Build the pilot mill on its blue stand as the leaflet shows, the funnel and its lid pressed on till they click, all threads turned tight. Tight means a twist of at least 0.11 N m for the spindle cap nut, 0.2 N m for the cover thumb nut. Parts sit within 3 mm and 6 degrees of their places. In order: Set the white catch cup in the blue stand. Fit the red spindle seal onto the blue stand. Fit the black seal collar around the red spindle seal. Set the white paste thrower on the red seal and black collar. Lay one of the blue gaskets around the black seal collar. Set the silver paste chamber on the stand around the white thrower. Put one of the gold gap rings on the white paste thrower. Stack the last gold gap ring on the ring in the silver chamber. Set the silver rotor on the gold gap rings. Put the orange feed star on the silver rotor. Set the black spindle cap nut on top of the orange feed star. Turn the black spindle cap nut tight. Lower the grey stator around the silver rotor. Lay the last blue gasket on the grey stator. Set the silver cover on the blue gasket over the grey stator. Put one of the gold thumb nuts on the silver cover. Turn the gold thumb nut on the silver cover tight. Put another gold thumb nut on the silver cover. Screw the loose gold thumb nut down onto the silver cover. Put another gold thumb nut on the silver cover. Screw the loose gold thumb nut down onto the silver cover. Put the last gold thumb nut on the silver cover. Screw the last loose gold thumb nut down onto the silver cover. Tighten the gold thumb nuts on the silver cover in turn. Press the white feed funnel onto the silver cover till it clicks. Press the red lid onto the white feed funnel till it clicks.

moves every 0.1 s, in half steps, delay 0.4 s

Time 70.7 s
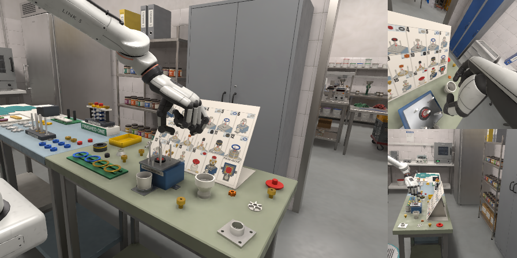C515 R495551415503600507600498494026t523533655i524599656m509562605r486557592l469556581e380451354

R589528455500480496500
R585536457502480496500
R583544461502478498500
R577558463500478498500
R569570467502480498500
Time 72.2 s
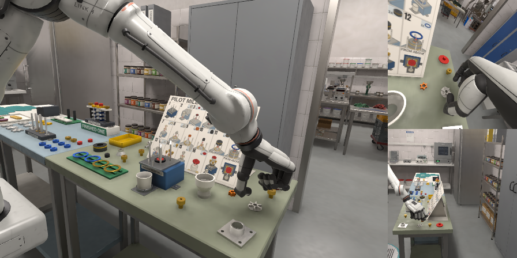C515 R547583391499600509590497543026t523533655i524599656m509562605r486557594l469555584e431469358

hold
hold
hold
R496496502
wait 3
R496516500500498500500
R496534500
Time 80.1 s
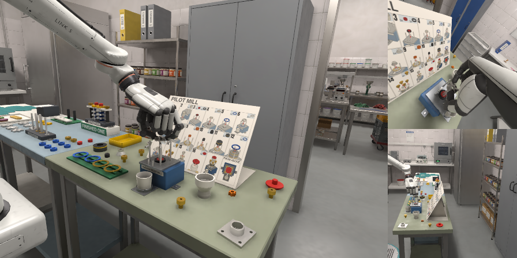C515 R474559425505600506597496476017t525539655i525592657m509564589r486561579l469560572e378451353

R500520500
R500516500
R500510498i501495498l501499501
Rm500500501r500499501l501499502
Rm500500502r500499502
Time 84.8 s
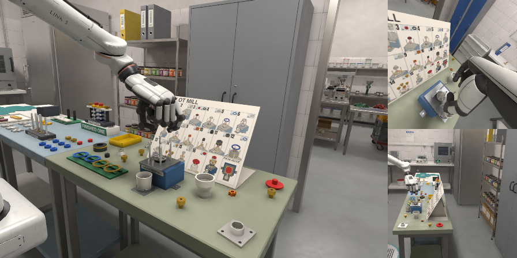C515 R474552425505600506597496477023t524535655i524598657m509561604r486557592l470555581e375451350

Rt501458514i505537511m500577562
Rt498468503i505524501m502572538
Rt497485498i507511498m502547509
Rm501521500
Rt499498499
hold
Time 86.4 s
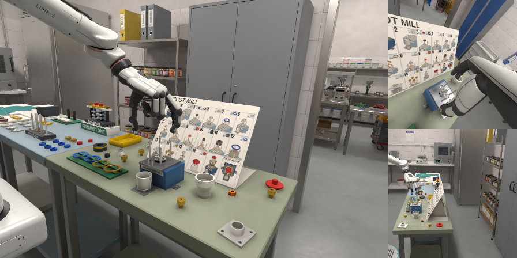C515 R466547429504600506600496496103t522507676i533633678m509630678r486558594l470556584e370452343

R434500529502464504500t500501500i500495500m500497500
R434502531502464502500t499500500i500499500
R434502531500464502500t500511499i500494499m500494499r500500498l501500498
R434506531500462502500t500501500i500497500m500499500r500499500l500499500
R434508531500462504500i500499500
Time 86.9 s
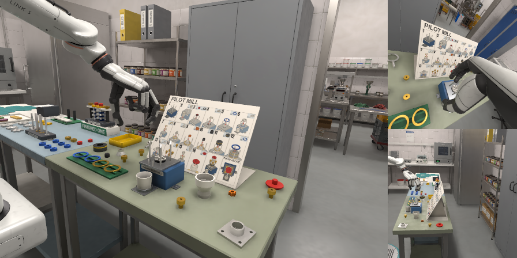C515 R448545437502600506595497530072t522520676i533615678m509612678r486558594l470556584e366454333

R434510531500464504500l500500501
R436510531500464502500
R434512531500464502500
R433516533500464504500
R436518531500464504500
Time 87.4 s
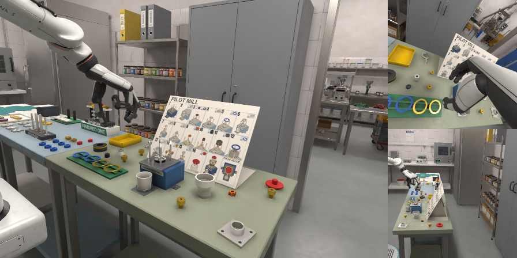C515 R431546445500600505581497558063t522525676i533610678m509609677r486557593l470555584e367456327

R436520531502464502500
R436522529502464502500
R438528529500462504500
R442532529500464504500
R444536527502464502500
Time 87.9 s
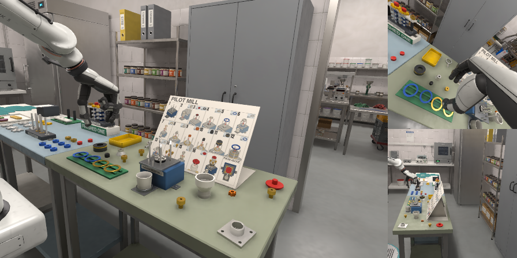C515 R411550454498600503554499584067t521522676i533611678m509610678r486557594l470555584e370455328

R448544523502464502500
R454552521500466502500
R464560517500470502500
R474562512502478502500
R484554506502488504500
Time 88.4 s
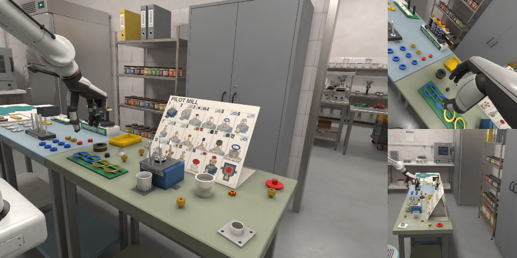C515 R395558462497600501521499598067t521522676i533611678m509610678r486557594l470555584e374453335

R492536502
R498516500
hold
hold
hold
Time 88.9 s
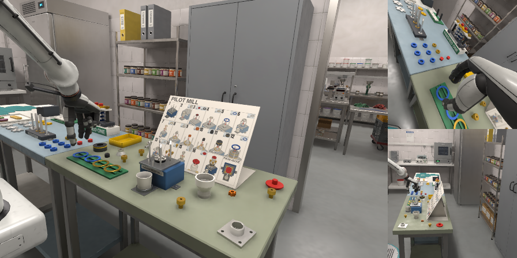C515 R386573466497600500497500600067t521522676i533611678m509610678r486557594l470556584e377451350

hold
hold
hold
R504516500
R504534500
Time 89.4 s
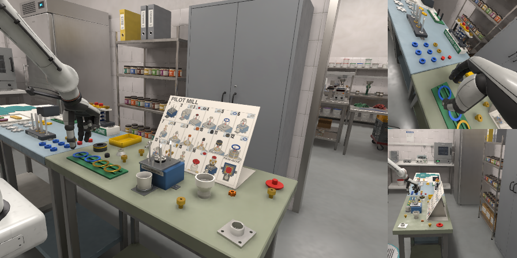C515 R385575466496600500497499600067t521522676i533611678m509610678r486557594l470556584e378451351

R504548500
R502548500
R502540498
R502524498
R502508498
hold
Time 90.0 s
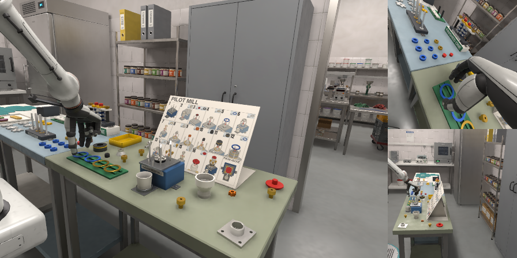C515 R386583467496600500497500600067t521522676i533611678m509610678r486557594l470556584e379451357

hold
Rt500503500i500498500m500498500
Rt500505500i500495500m500495500
Rt500505500
Rt500504500i500495500m500496500
Rt500504500i500495500m500496500
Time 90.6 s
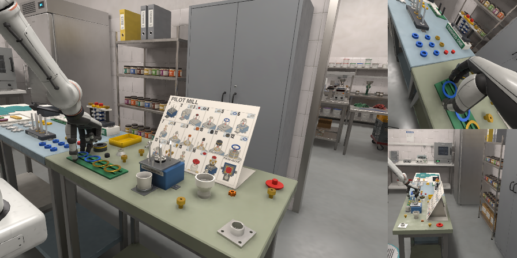C515 R386588467496600500497500600067t521522676i533611678m509610678r486557594l470556584e380452362

Ri500501500m500496500
Rt500501500i500501500m500499500
Rt500505499i500498499m500499499r500501497l500500498
Rt500507499m500498499r500500496l501501496
Rt500506499i500497500r500500496
Rt500506499i500497500m500496499r500500496l501501496
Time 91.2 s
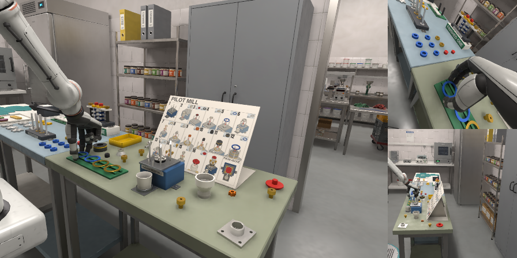C515 R386588467496600500497499600055t522528677i533605678m509604678r486557594l470556584e380452362

Rr500500496l501501497
Rm500495499r500500496l500501497
R500498498r499501496l500501497
R500488498
R502474498r500501496l500501497
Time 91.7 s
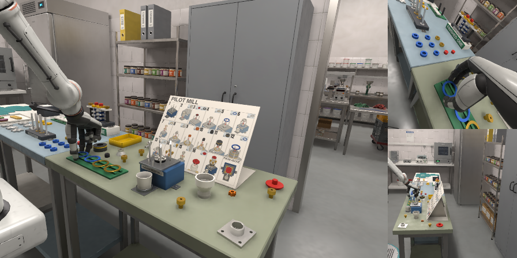C515 R386588467496600500497499600054t522529676i534604678m509604678r486557588l470557579e380452362

R506454498500492500500
R514438494500484500500t500507499r500501497l500501497
R532422484500480498500
R550416473500476500500r499502499
R567420467498474500500
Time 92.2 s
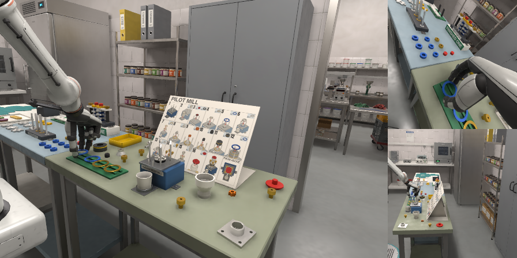C515 R386584467496600500496499600053t522529676i534604678m509604678r486558582l469558574e379451360

R579428463498472500500
R587440459498472500500r500502499
R591448457496472500500
R591458457496474502500
R595464455496474502500
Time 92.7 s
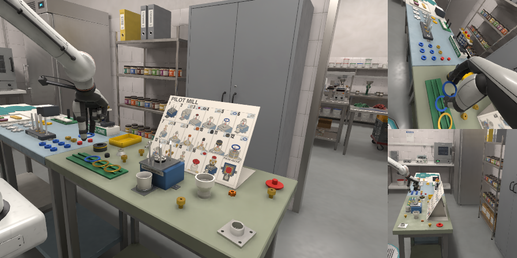C515 R398564461497600501475498597053t522529676i534604678m509604678r486560580l469559572e376451348

R599468453496472500500
R599472453498472500500
R599476455498474500500
R599480455496474500500
R601486454496472500500
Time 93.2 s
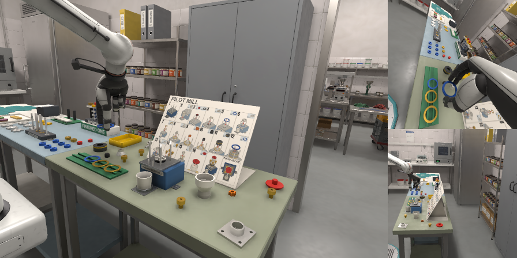C515 R422551449496600500451498587053t522529676i534604678m509604678r486561579l469559572e378451353

R601490452496472500500
R599496451498472500500
R597504453498474500500
R585516461496480500500
R571526467498484498500
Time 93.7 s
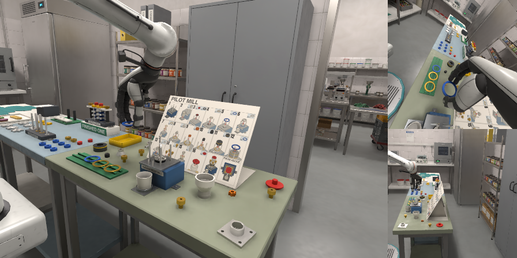C515 R449545437496600500431497572053t522529676i534604678m509604678r486561579l469559572e393453363

R546532479498490498500
R522530488
R508518496
hold
R498498498
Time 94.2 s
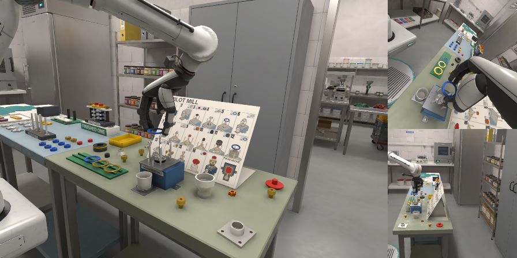C515 R472548426496600499418498557053t522529676i534604678m509604678r486561579l469559572e413460369

hold
hold
hold
hold
hold
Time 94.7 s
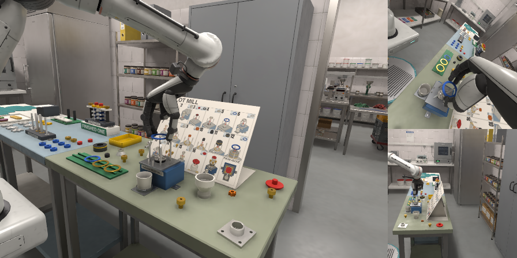C515 R474552426497600498418498557053t522529676i534604678m509604678r486561579l469559572e416462371

hold
hold
R496498500
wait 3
R500502500
R500508502
R498516502
R498522500
R498528498
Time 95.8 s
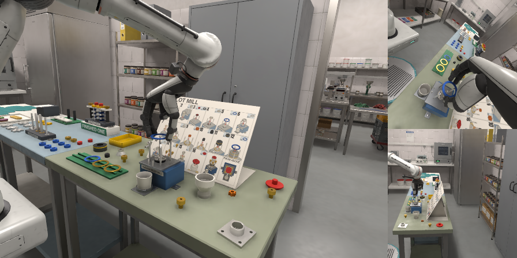C515 R473552426497600498418499557053t522529676i534604678m509604678r486561579l469559572e416462370

R498534498
R498540498
R498542498
R498540498
R498538498
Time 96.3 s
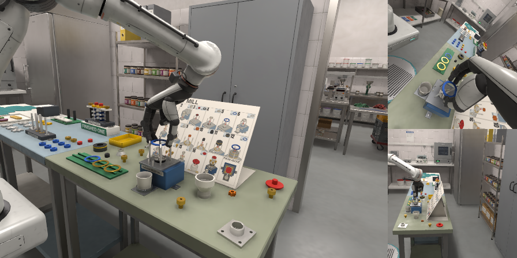C515 R473558426497600498418499557053t522529676i534604678m509604678r486561579l469559572e417462371

R498526498
R498516498
hold
hold
hold
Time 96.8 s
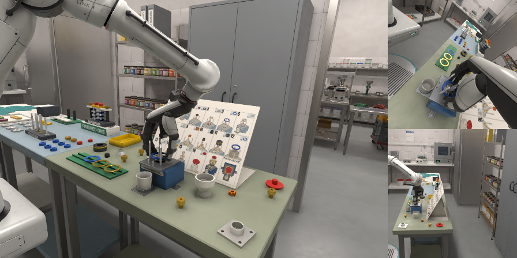C515 R473569426496600497418498557053t522529676i534604678m509604678r486561579l469559572e420465373

Rt501503500i500498500m500498500
Rt500499500i500499500m500499500
Ri500501500m500501500
Rt500499500i500502500m500502500
Rt500499500i500503500m500503500
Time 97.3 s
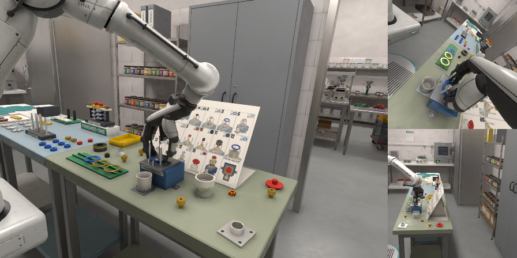C515 R473571426497600498418499557053t522529676i534604678m509604678r486561579l469559572e421465373

Rt500497500i500503500m500503500
Rr500498503l501498503
Ri500502500m500502500r500499505l500498505
Rr500496506l501497505
Rr500498508l501498506
Rr500500505l500500505
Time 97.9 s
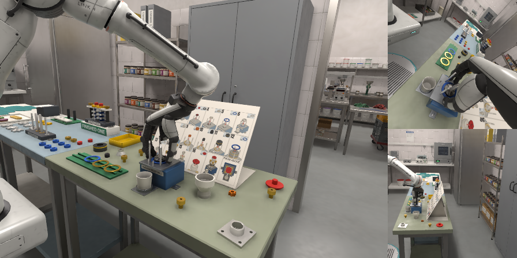C515 R473571426497600498418499557059t522526676i534607678m509607678r486561579l469559572e421465373

Rr500501505l500500504
Rr500500503
Rl501500502
Rr500499502l501500502
R500490500
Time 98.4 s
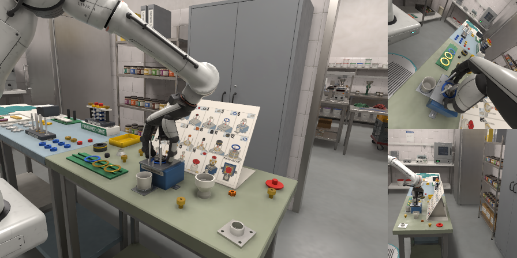C515 R473571426497600498418499557063t522524676i534609678m509609678r486558589l469556581e421465373

R498472500
R498454502502508500500t500498500i500502500m500502500
R496442508502522500500
R494440516500532500500
R492442526500536500500
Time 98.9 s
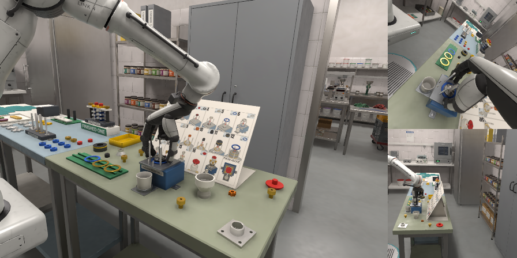C515 R473569426497600498418499557063t522524676i534609678m509609678r486557593l470556584e421465373

R489444534500538500500
R487448538500538500500
R487450542502538498500
R487454544502536498500
R487456546502536498500
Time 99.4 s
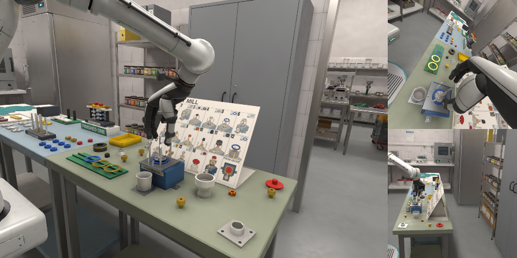C515 R472554431496600499435498576067t522523676i534610678m509611678r486557593l470556584e413460369

R487458548502536498500
R485458550502538498500
R485462550502538498500
R485464552504536498500
R485464552504536498500
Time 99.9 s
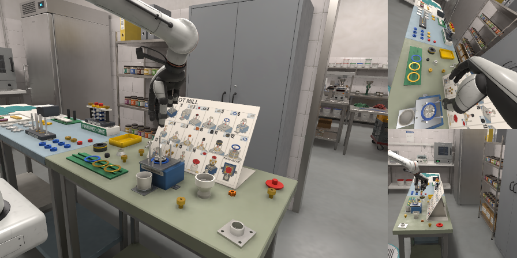C515 R469542443496600499465499594067t522522676i534610678m509611678r486557593l470556584e402455366

R485466554502538498500
R483468556502538498500
R485470556502536498500
R485472558502536498500
R485474558502536496500
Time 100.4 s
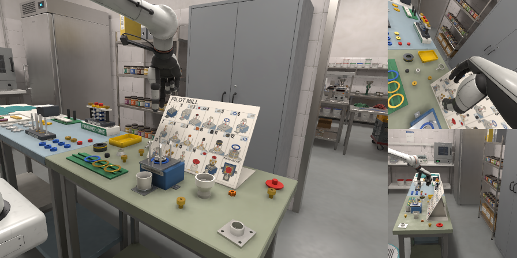C515 R466532458496600501501499600067t522522676i534610678m509611678r486557593l470556584e393453363

R483478558502536496500
R483480560502536498500
R483484562502536498500
R483488564502536498500
R483492564502538498500
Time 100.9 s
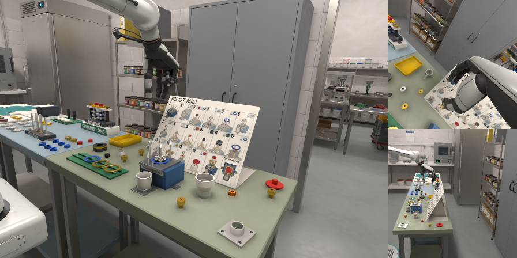C515 R462525473497600502536500593067t522522676i534610678m509611678r486557593l470556584e388452363

R485498562500538498500
R483504562500536498500
R483514560500536498500
R485522556500536498500
R487530552502536500500
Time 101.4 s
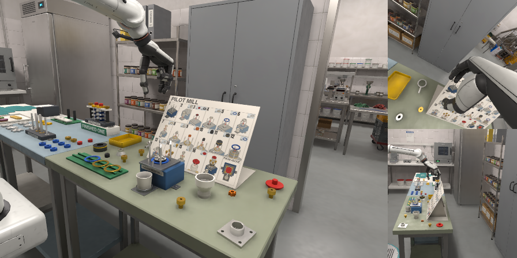C515 R458522491498600503567499575067t522522676i534610678m509611678r486557593l470556584e389453370

R487536548502536500500
R489544542500536500500
R489550536500536500500
R490554532500538498500
R492554526500536498500
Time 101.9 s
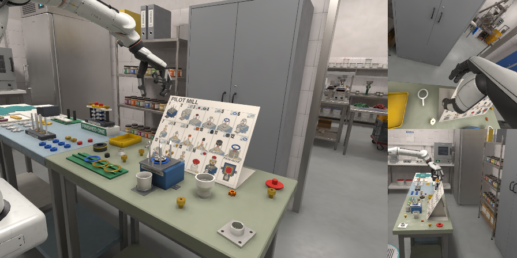C515 R454528507499600503588499547067t522522676i534611678m509611678r486557593l470556584e391459386

R494558520500536500500
R496560516500536500500
R498562512500536500500
R498562510500536500500
R498562508500536500500
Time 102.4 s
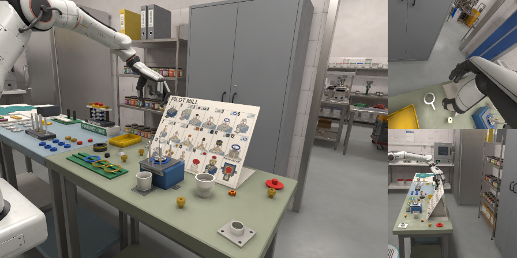C515 R452542516501600503599499513067t522522676i534611678m509611678r486557593l470556584e392469404

R498562506500536500500
R498568504500532502500
R500574502500524502500
R500570500500516500500
R500552500500508500500
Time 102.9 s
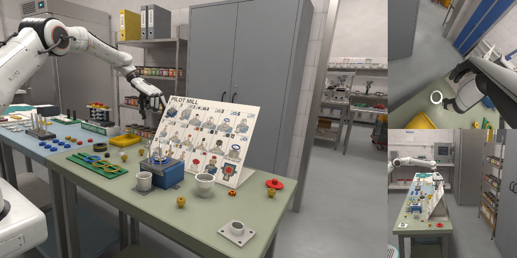C515 R451559520502600503597499477067t522522676i534611678m509611678r486557593l470556584e393483419

R500530500
R500510498
hold
hold
hold
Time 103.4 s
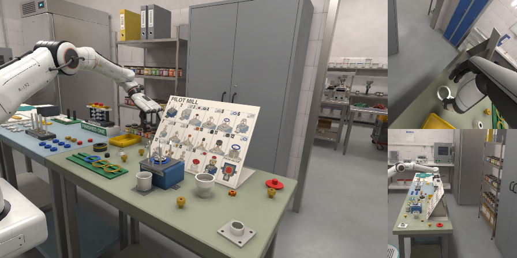C515 R451577521502600502592499460067t522522676i534611678m509611678r486557593l470556584e395496428

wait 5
R502496494
hold
R502498496
hold
hold
R502514496
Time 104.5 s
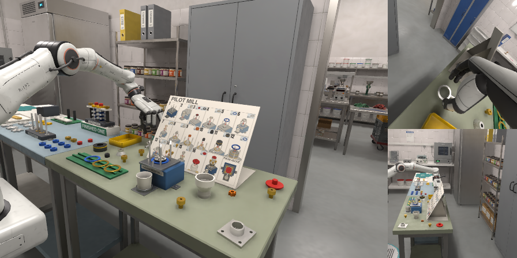C515 R451578521502600502592499461067t522522676i534611678m509611678r486557593l470556584e395496428

R502534496
R502548498
R502548498
R500536496
R500522496
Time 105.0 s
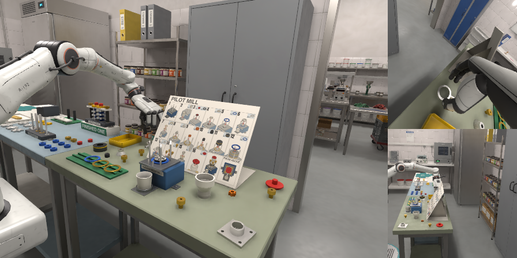C515 R451579521502600502592499461067t522522676i534611678m509611678r486557593l470556584e395497429

R500510498
R500502498
hold
Rt500503500i500497500m500497500
Rt500505500i500495500m500495500
